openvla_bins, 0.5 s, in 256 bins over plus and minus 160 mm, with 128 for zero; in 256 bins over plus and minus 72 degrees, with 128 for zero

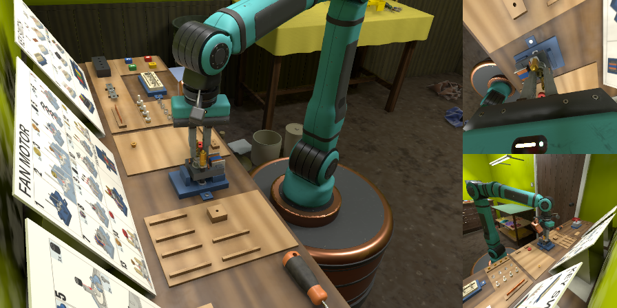R -68 -8 844, -7 82 57, -97 7 -22, 15. Camera 565, 7 -82 -57

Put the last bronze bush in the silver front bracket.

128 126 126 128 128 128 70
